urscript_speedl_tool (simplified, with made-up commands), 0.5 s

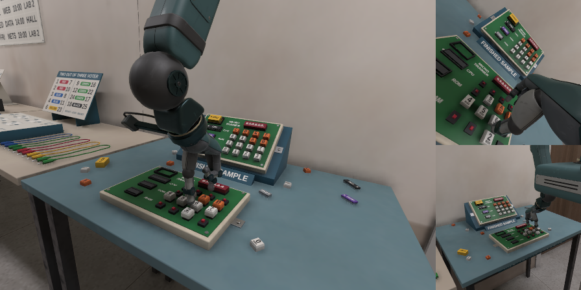R -17 214 392, 5 100 -5, 55 1 84, 37, tips 15 6 125, 16 72 125, 6 44 74. Base. Camera 272, 2 29 96, 100 -5 0

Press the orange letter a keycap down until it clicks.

speedl(in_tool([0.007, -0.040, 0.003, 0.16, 0.40, 0.58]), a=5)
rq_move(197)
set_thumb([0.000, 0.035, -0.002])
set_index([0.000, 0.000, 0.000])
set_middle([0.000, 0.000, 0.000])
set_base([0.000, 0.000, 0.000])
